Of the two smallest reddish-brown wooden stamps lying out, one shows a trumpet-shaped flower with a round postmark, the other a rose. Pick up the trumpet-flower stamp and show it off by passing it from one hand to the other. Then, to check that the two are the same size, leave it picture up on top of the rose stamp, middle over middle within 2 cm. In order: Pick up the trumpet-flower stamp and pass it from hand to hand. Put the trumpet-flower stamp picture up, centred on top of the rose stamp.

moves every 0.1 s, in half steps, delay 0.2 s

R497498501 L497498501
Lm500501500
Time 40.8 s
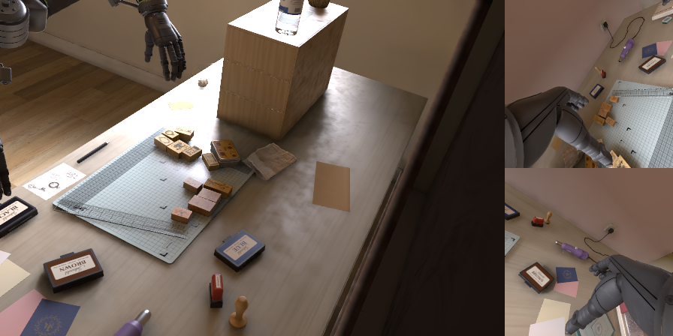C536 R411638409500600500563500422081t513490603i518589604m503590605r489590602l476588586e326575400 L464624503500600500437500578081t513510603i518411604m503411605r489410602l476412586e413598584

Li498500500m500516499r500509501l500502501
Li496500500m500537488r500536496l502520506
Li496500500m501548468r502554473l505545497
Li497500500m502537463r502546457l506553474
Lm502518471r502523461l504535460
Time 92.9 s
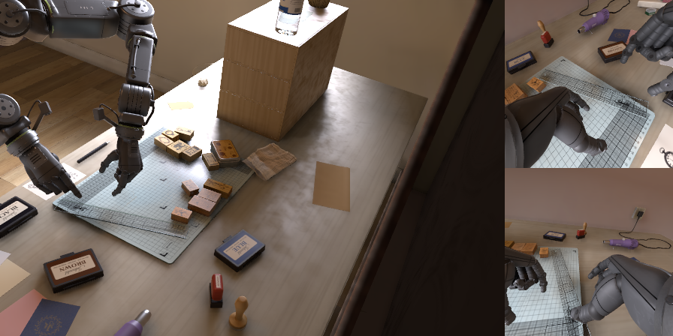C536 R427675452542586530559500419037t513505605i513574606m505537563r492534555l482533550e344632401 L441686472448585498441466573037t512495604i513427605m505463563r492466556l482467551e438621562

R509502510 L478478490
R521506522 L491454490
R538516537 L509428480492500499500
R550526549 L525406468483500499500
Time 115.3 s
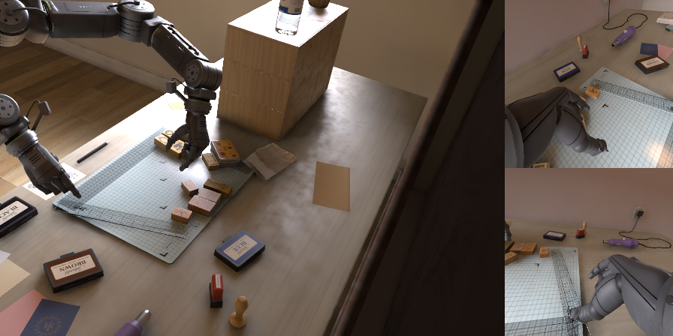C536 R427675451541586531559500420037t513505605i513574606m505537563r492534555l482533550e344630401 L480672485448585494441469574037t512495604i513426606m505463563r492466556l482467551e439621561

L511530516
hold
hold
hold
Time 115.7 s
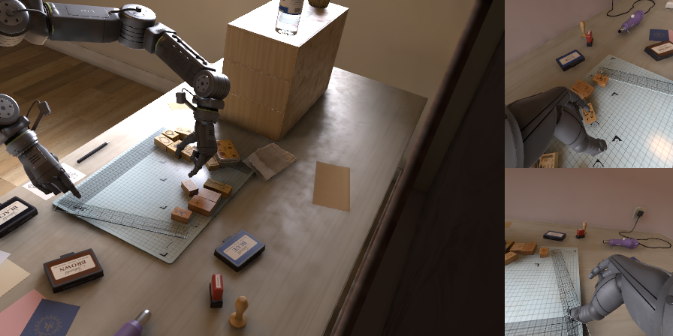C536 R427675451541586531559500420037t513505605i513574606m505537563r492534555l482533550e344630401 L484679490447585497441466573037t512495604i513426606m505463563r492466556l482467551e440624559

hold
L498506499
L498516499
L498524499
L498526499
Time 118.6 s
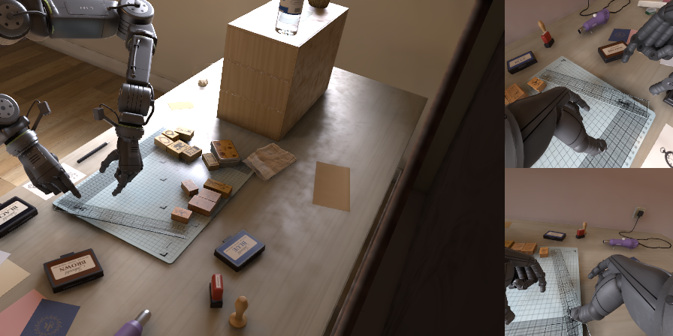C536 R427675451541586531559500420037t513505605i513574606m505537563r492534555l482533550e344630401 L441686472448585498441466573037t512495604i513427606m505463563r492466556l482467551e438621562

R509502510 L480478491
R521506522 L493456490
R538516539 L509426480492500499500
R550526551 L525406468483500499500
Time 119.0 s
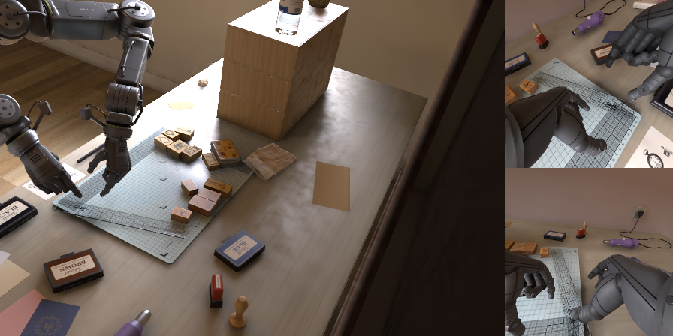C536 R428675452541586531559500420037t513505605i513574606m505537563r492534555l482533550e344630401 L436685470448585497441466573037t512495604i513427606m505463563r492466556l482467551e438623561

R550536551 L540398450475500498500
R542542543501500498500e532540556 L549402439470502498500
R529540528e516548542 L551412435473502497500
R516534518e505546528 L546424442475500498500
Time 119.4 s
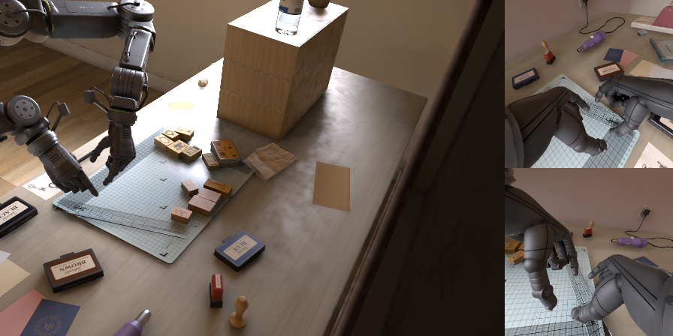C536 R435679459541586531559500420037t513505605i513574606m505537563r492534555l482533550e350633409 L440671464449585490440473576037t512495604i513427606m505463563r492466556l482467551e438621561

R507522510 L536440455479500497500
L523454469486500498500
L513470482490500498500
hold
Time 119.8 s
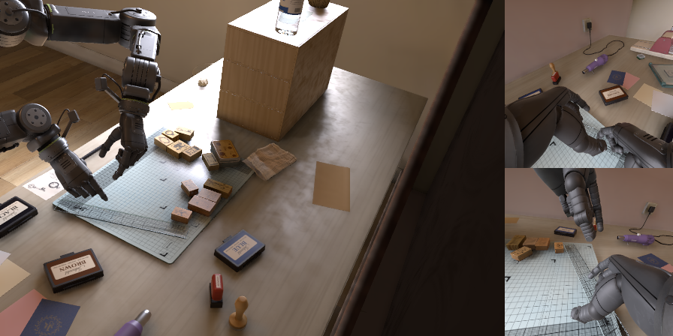C536 R438684462541586531560500420037t513505605i513574606m505537563r492534555l482533550e352639414 L447660455450584480441484579037t512495604i513427606m505463563r492466556l482467551e441625557

hold
hold
hold
R492486494 L511502514502500501500
R482474487 L528504530506500501500
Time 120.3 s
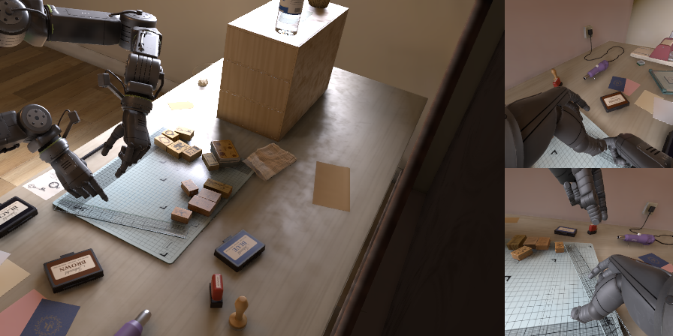C536 R438685462542586531559500420037t513505605i513574606m505537563r492534555l482533550e352640414 L449657453450584477441486579037t512495604i513427606m505463563r492466556l482467551e441626555

R467462472 L553510554511500500500
R452456461 L570516573513500501500
R448458455 L583522585515500500500
R450464456e463470446 L589528590515500500500
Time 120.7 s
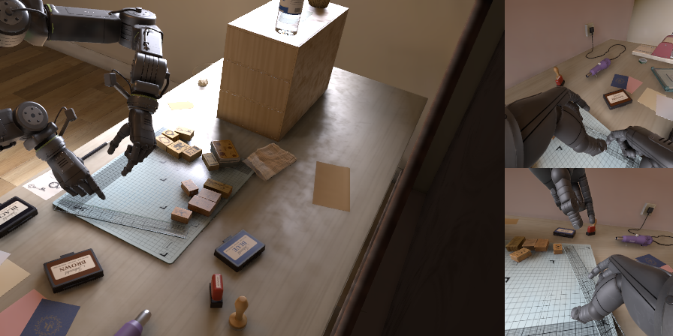C536 R436682461542585531559500420037t513505605i513574606m505537563r492534555l482533550e351638412 L453658457450584479441484579037t512495604i513427606m505463563r492466556l482467551e440624557

R460472462e471464456 L588534592517500501500
R468478473e478464466 L589540590517500501500
R480486482e488474482 L585550588517500501500
L581560584517500501500
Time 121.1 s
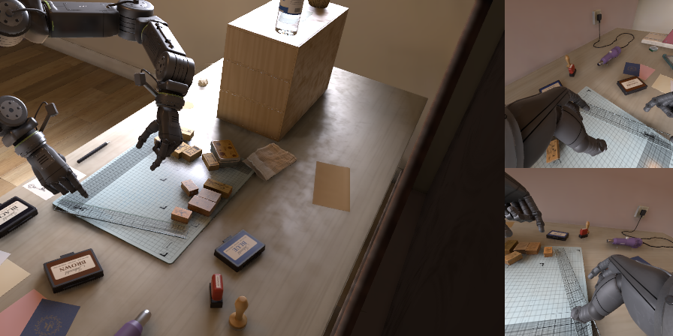C536 R429676454542585531559500420037t513505605i513574606m505537563r492534555l482533550e345634403 L466662471449585486441478577037t512495604i513427606m505463563r492466556l482467551e439620561

L569566572517500501500
L554566557515500500500
L537558540513500501500
L523546528
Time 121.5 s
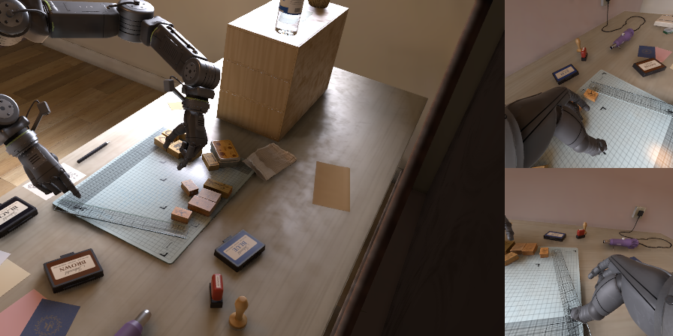C536 R427675452542585531559500420037t513505605i513574606m505537563r492534555l482533550e344631401 L479671484448585493441470575037t512495604i513427606m505463563r492466556l482467551e439621561

R497498501 L511528516
L503514508
hold
hold
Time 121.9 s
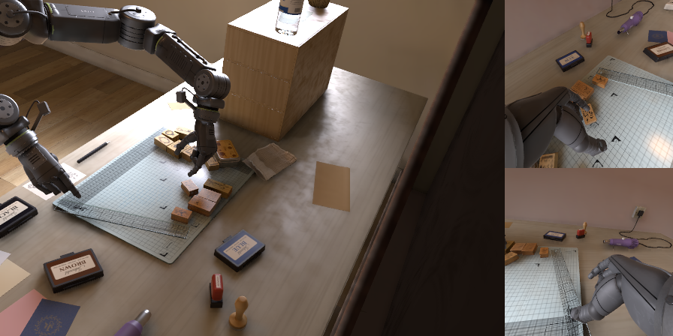C536 R427675451542586531559500420037t513505605i513574606m505537563r492534555l482533550e344631401 L484679490447585497442466574037t512495604i513427606m505463563r492466556l482467551e440625558

hold
hold
L497508501501500498500
L497516501
L497524501
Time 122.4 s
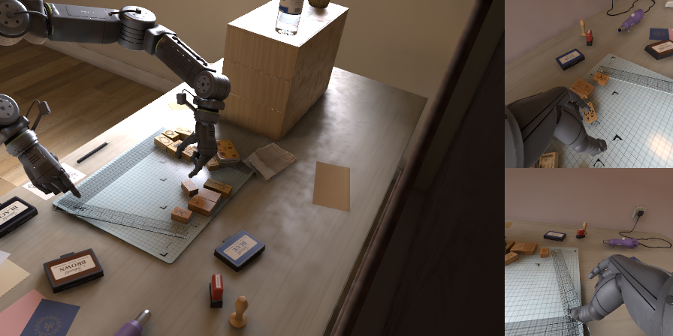C536 R427675452542586531559500420037t513505605i513574606m505537563r492534555l482533550e344631401 L484680490447585498441466573037t512495604i513427606m505463563r492466556l482467551e440625558

L498526499
L498524499
L498520499
hold
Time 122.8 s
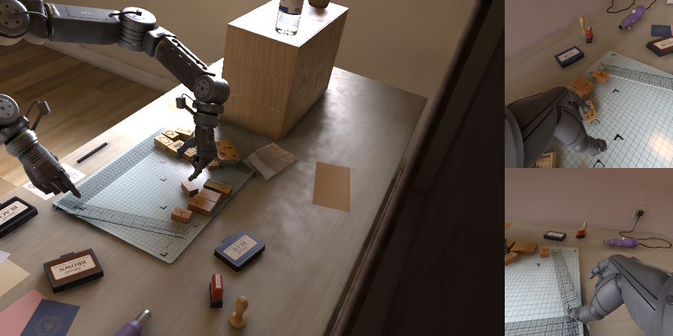C536 R427675452542586531559500420037t513505605i513574606m505537563r492534555l482533550e344631401 L485683490448585498441466573037t512495604i513427606m505463563r492466556l482467551e440626558

L496506500
L487504499
L478502495
L462502487i499499499
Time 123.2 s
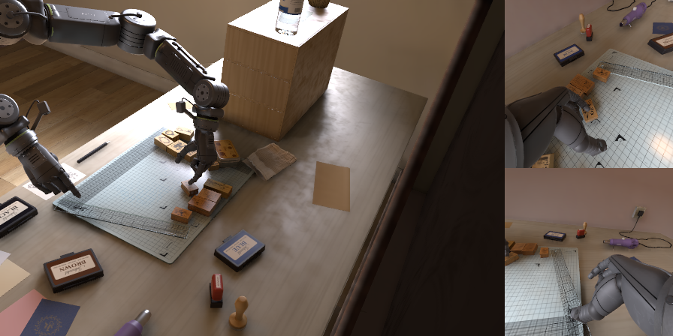C536 R427674452542585531559500420037t513505605i513574606m505537563r492534555l482533550e344631401 L485685490448585498441466573037t512495604i513427606m505463563r492466556l482467551e440627558

L449502482i499498499
L434502477502500501500
L425502473i500497500
L421500471i500499500
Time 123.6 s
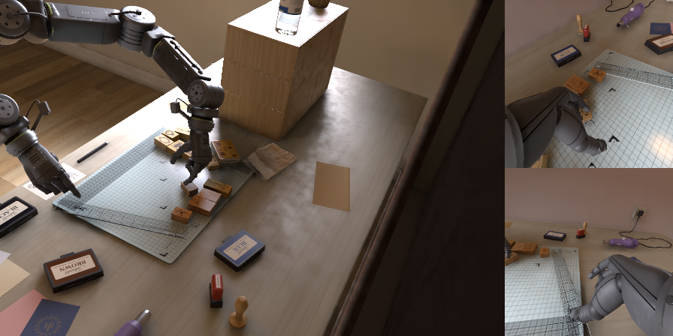C536 R427675452542586531559500420037t513505605i513574606m505537563r492534555l482533550e344631401 L481685488448586497441467573037t512495604i512428605m505463563r492466556l482467551e439625559

L419498470
L417498470i500501500
L417498470
L417498470
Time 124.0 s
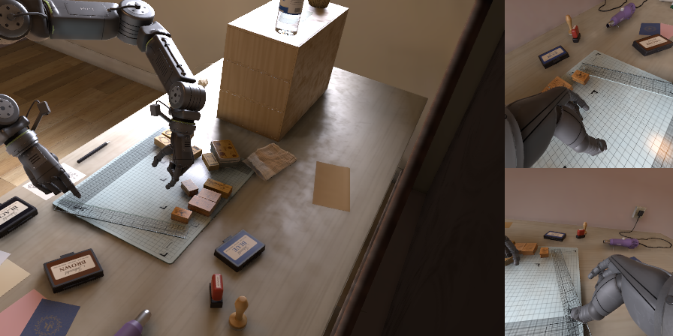C536 R427675452542586531559500420037t513505605i513574606m505537563r492534555l482533550e344631401 L470686484448586498441466573038t512495604i512426605m505463563r492466556l482467551e438622562

L417498470
L415498469
L417498470
L418500468
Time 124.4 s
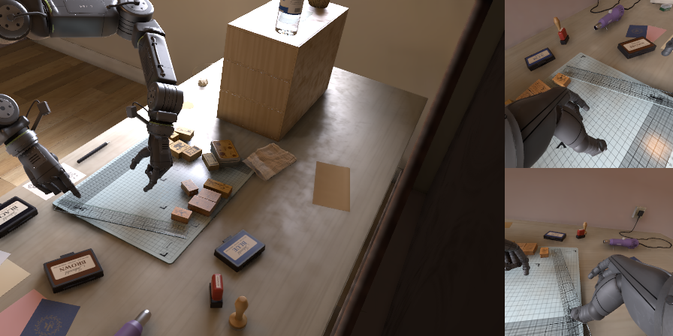C536 R427675452542586531559500420037t513505605i513574606m505537563r492534555l482533550e344631401 L457686479448586498441466573038t512495604i512426605m505463563r492466556l482467551e437620563

L420500469
L425498471
L436498476
L451498482
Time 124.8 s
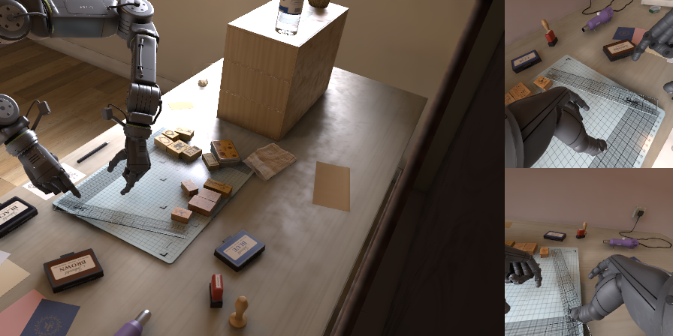C536 R427675452542586531559500420037t513505605i513574606m505537563r492534555l482533550e344631401 L445686474448586498441466573037t512495604i512426605m505463563r492466556l482467551e438621563

R499498502 L464496486
R509502510 L478478490
R521506522 L493456490
R538516537 L509426480492500499500
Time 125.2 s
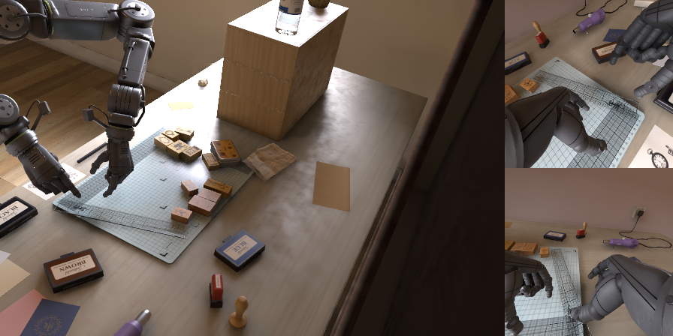C536 R427675452542586531559500420037t513505605i513574606m505537563r492534555l482533550e344631401 L436686470448586498441466573037t512495604i512426605m505463563r492466556l482467551e438623561

R550526549 L525406468483500499500
R550536549498500499500 L541398448475500498500
R542542543e532538556 L550402437470500498500
R529540528e518544543 L551412435473500497500e516520470
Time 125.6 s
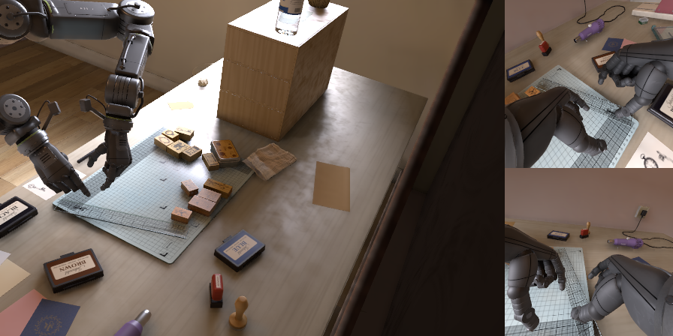C536 R432677456541586531560500420037t513505605i513574606m505537563r492534555l482533550e348632406 L437677467449586495441468574037t512495604i512426605m505463563r492466556l482467551e438622561

R516534518e507544529 L546424442475500498500
R507522510e503530519 L536440455481500498500
L524454467486500498500
L513472482490500498500
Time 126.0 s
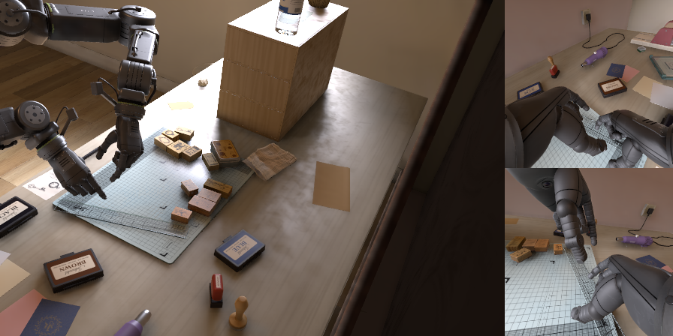C536 R438683462541586530559500420037t513505605i513574606m505537563r492534555l482533550e352638413 L445663458450585483440480578037t512495604i512426605m505463563r492466556l482467551e440624558

L506484492
hold
L498496499
hold
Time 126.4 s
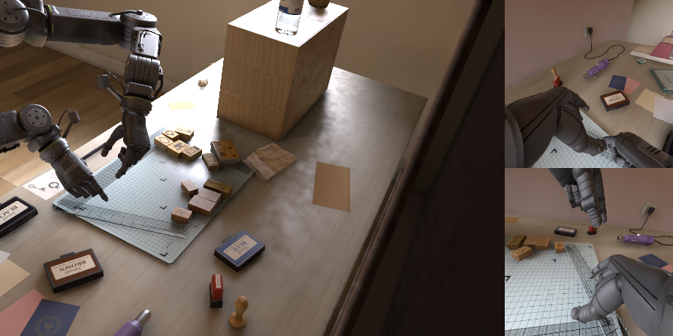C536 R438685462542586530560500420037t513505605i513574606m505537563r492534555l482533550e352640415 L449658453451584478440486579037t512495604i512426605m505463563r492466556l482467551e441625555

hold
R490486493 L511502514502500501500
R480474487 L527504532506500501500
R467462472 L552510556510500502500
R454456462 L570516573513500501500
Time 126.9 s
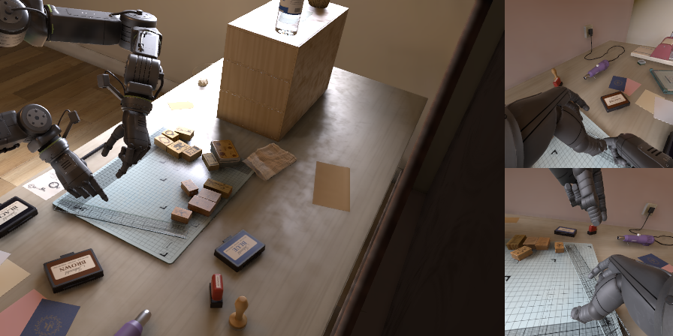C536 R438684462542586530560500420037t513505605i513574606m505537563r492534555l482533550e352640414 L449658453451584478440486579037t512495604i512426605m505463563r492466556l482467551e441625555

R449458453 L583522585514500502500
R450464456e463470446 L587528589514500502500
R458472462e471464456 L586534591515500500500
R468478473e481466470 L586540591515500500500
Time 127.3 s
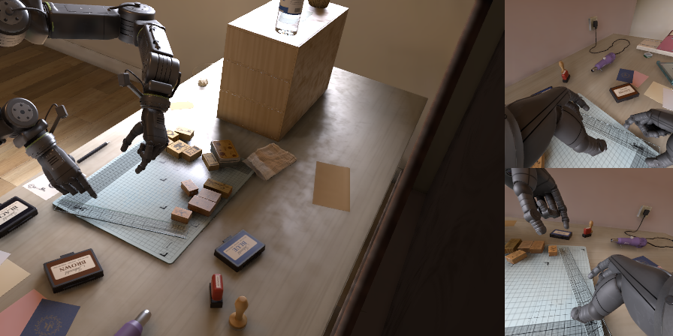C536 R432679457542586530559499420037t513505605i513574606m505537563r492534555l482533550e348636407 L459660463449585482440481578037t512495604i512426605m505463563r492466556l482467551e439621559

Re490474483 L583550589517500501500
R488492492 L581558584517500501500
L569564572517500501500
R496498498 L553566559515500500500
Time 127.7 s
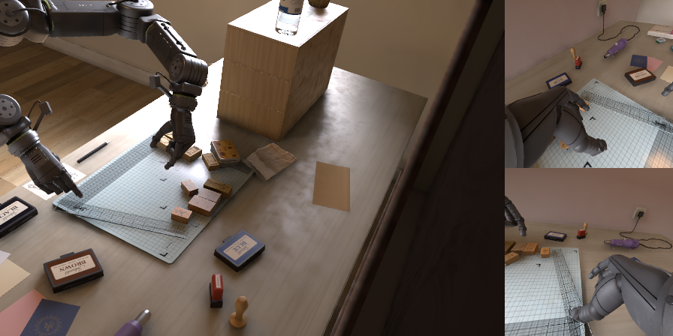C536 R427675452542586530559499420037t513505605i513574606m505537563r492534555l482533550e344631401 L473666478448585489441474576037t512495604i512426605m505463563r492466556l482467551e438619562

L537558540513500501500
L523546528
L511530516
hold
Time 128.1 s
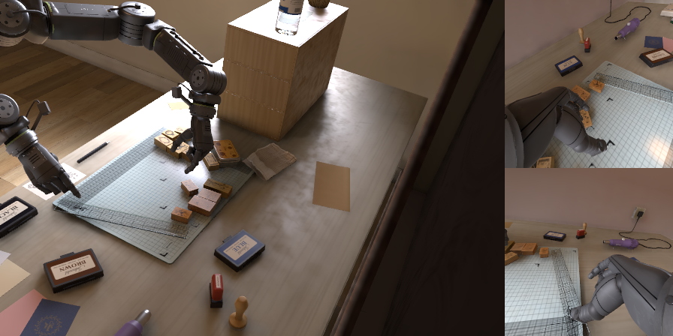C536 R427675451542586530559500420037t513505605i513574606m505537563r492534555l482533550e344631401 L482676488447585496441467574037t512495604i512426605m505463563r492466556l482467551e439623560

hold
hold
hold
L498506499501500498500
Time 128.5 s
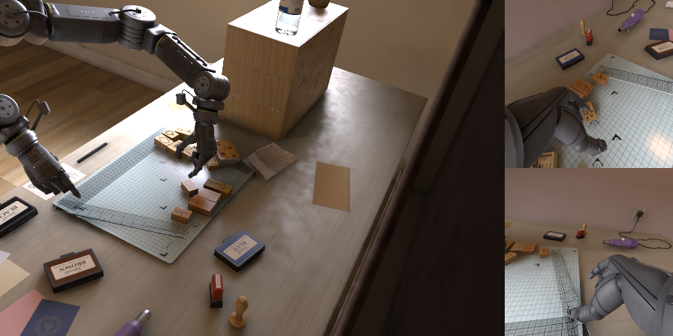C536 R427674451542586530559500420037t513505605i513574606m505537563r492534555l482533550e344631401 L484680490447585497441466573037t512495604i512426605m505463563r492466556l482467551e440625559

L498514499
L498522499
L500526500
L500524500
L497520501
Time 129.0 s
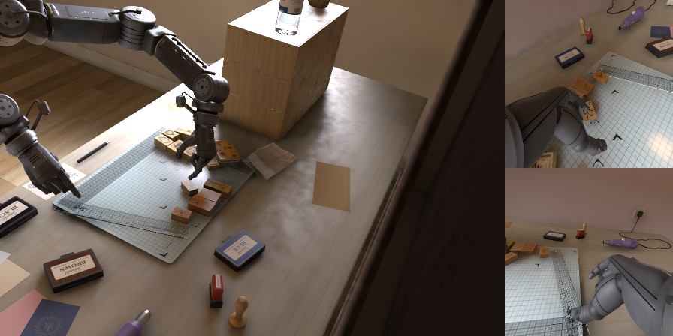C536 R427674451542586530559500420037t513505605i513574606m505537563r492534555l482533550e344631401 L484682490447585498441466573037t512495604i512426605m505463563r492466556l482467551e440625558

hold
hold
L488504497
L478504495i500500501
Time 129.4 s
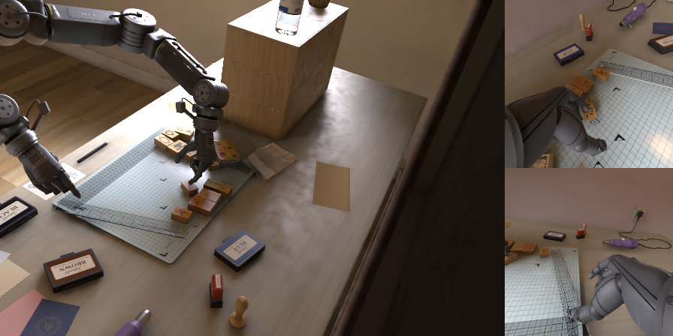C536 R427674451542586530560500420037t513505605i513574606m505537563r492534555l482533550e344631401 L484685490448585498441466573037t512495604i512427605m505463563r492466556l482467551e440627558

L464502488
L448502483
L434504477i501498500
L425504473
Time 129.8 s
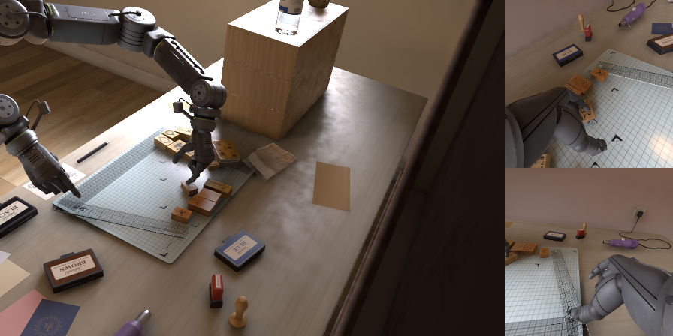C536 R427674451542586530560499420037t513505605i513574606m505537563r492534555l482533550e344631401 L483685489448586497441466573037t512495604i512428605m505463563r492466556l482467551e439626559

L419500470
L417496470
L417496470
L417496470
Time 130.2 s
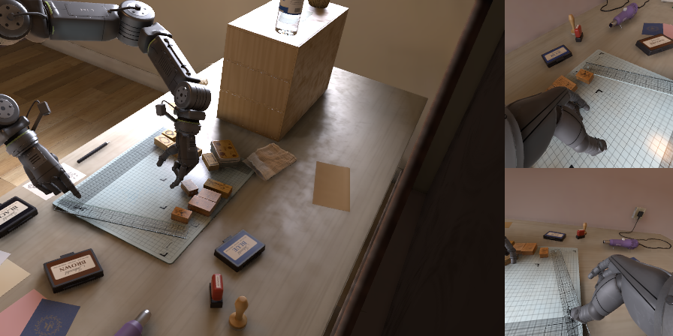C536 R427675451542586530560500420037t513505605i513574606m505537563r492534555l482533550e344631401 L472686485448585498441466573037t512495604i513426605m505463563r492466556l482467551e438622561

L417498470i499501500
L417500470
L417498470
L417498470
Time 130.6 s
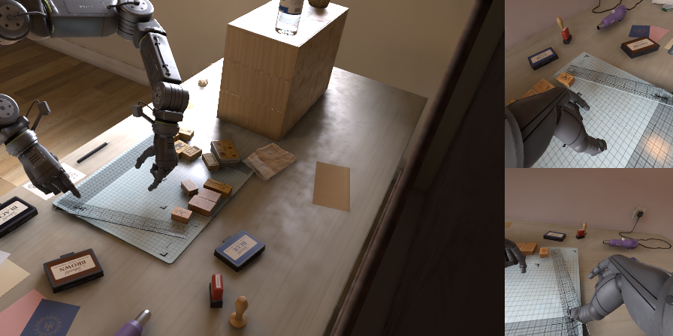C536 R427674451542586530560500420037t513505605i513574606m505537563r492534555l482533550e344631401 L460686480448585498441466573037t512495605i513426605m505463563r492466556l482467551e437620563

L417498470
L419498470
L425498471
L436498476
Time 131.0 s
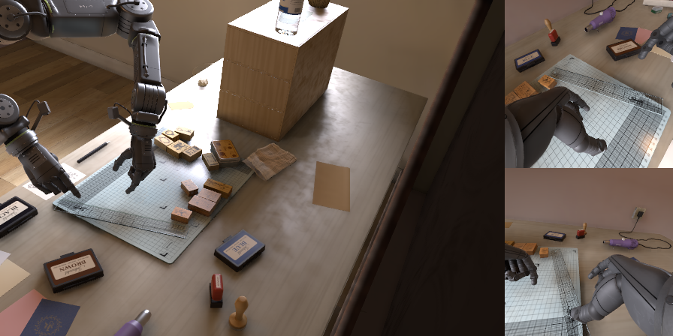C536 R427674451542586530559500420037t513505605i513574606m505537563r492534555l482533550e344631401 L448686475448585498441466573037t512495604i512427605m505463563r492466556l482467551e437620563

L452498481
R499498502 L464496486
R509502510 L480478491
R521506522 L491456490
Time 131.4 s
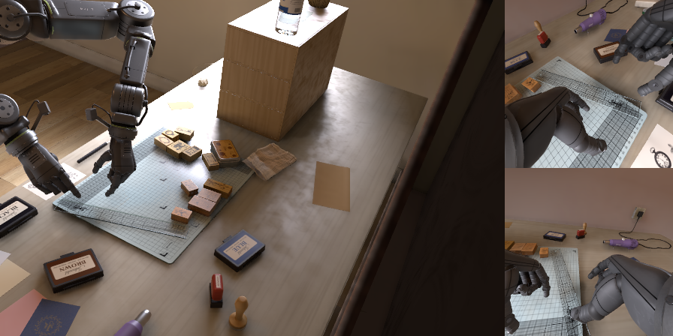C536 R427674451542586530559500420037t513505605i513574606m505537563r492534555l482533550e344631401 L437686471448585498441466573037t512495604i512427605m505463563r492466556l482467551e438622562

R538516539 L509426480492500499500
R550526551 L526406466484502497500
R550536551 L542398451475502498500
R542542543e532540556 L552402438470500498500
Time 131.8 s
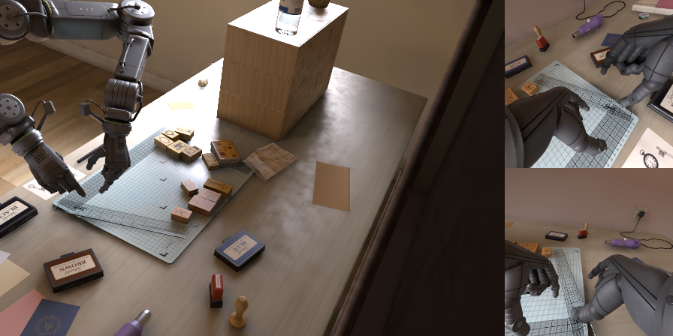C536 R430676454542586530560500420037t513505605i513574606m505537563r492534555l482533550e347631404 L436681469448585497441466573037t512495604i512427605m505463563r492466556l482467551e438622562

R528540530e516546542 L551412435473500497500
R516534518502500501500e506546531 L546424442475500498500
R507522510 L534438454481500498500
L524454467486500498500
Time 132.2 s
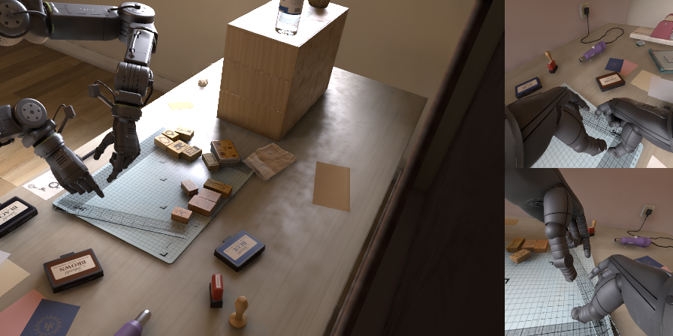C536 R437682461541586530560500420037t513505605i513574606m505537563r492534555l482533550e352636412 L443666460449585486441478577037t512495604i512427605m505463563r492466556l482467551e439623559

L513470482490500498500
hold
hold
hold
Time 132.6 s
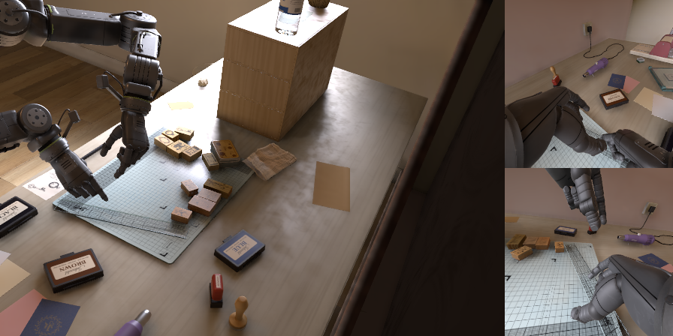C536 R438685462541586531560500420037t513505605i513574606m505537563r492534555l482533550e352640415 L448658454450584479441485579037t512495604i512427605m505463563r492466556l482467551e441626555

hold
R490486493 L511502514502500501500
R480474487 L528506530506500501500
R467462472 L553512554510500502500
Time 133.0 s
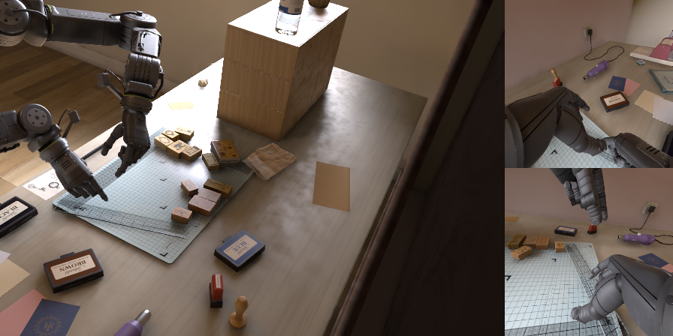C536 R438685462541586531560501420037t513505605i513574606m505537563r492534555l482533550e352640415 L449657453450584478441486579037t512495604i512427605m505463563r492466556l482467551e441626555

R454456462 L570516573513500501500
R448458455 L583524585514500502500
R450464456e465468447 L587528589515500500500
R457472463e471464456 L589534590515500500500
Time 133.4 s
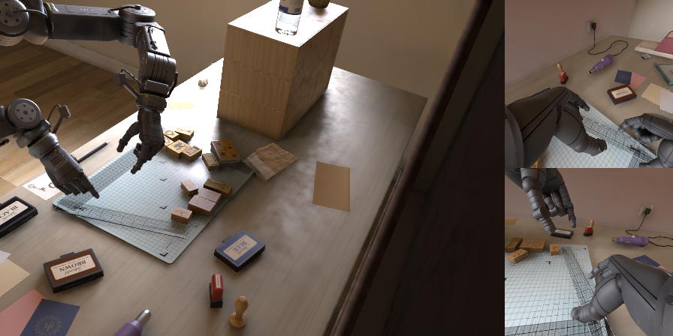C536 R433679458541586531559500420037t513505605i513574606m505537563r492534555l482533550e350638410 L457659462449584482441481578037t512495604i512427605m505463563r492466556l482467551e440623558

R468480473e480464467 L587542589515500500500
R480486482e490474483 L584552588517500501500
R489492491 L579560583517500501500
L569564572517500501500
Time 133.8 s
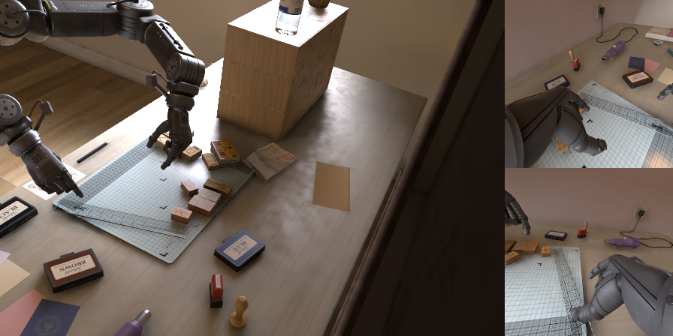C536 R427675452541586531560500420037t513505605i513574606m505537563r492534555l482533550e345633402 L471665476448585488441475577037t512495604i512427605m505463563r492466556l482467551e438620561

L555564558515500500500
L537558540
L523546528509500500500
L511530516
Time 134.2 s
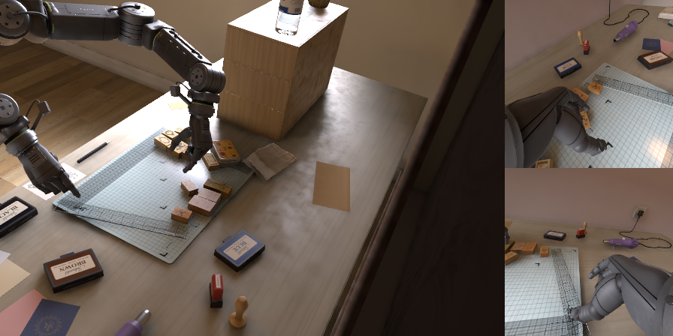C536 R427674452541586531560500420037t513505605i513574606m505537563r492534555l482533550e344631401 L482675487447585495441468574037t512495604i512427605m505463563r492466556l482467551e439623560

hold
hold
hold
hold
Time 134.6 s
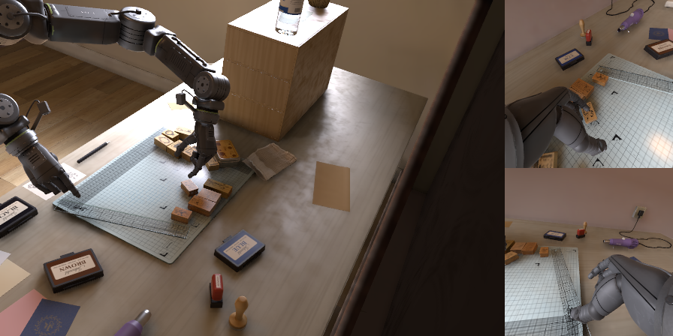C536 R427674452541586531560501420037t513505605i513574606m505537563r492534555l482533550e344631401 L484680490447585498442466574037t512495604i512427605m505463563r492466556l482467551e439626559

L497506501
L497514501500498500500
L497522501
L497526501
L497524501
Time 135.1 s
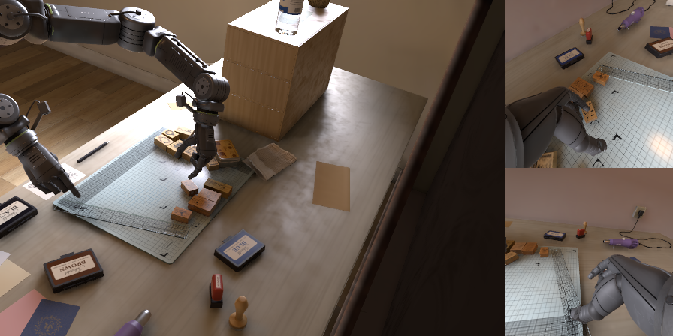C536 R427674452541586531560501420037t513505605i513574606m505537563r492534555l482533550e344631401 L484682490447585498441466573037t512495604i512427605m505463563r492466556l482467551e439626558

L497518501
L497512501
L496504500
L488504497i500499500
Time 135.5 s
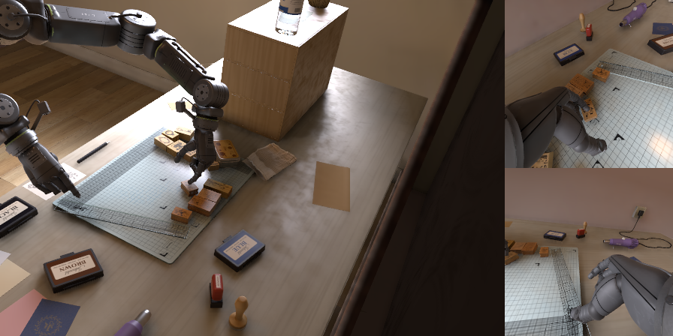C536 R427674452541586531560501420037t513505605i513574606m505537563r492534555l482533550e344631401 L484685490447585497441466573037t512495604i512427605m505463563r492466556l482467551e440627558

L479504493500500500500
L462504487i500498500
L449502482
L434502477
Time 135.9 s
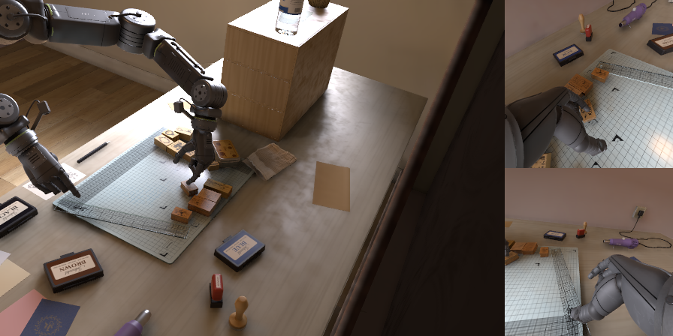C536 R427674452541586531560500420037t513505605i513574606m505537563r492534555l482533550e344631401 L483685489448585497440466573036t512495604i512428605m505463563r492466556l482467551e439627558

L425504473i500497500
L421500471i500499500
L417496470i500501500
L417496470i500501500
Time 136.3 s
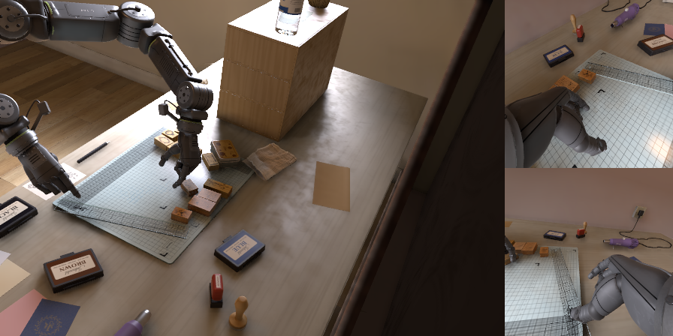C536 R427675451541586531560501420037t513505605i513574606m505537563r492534555l482533550e344631401 L474686485448585497441466573038t512495605i513425605m505463563r492466556l482467551e438624561

L417498470
L417498470
L417498470
L418498468
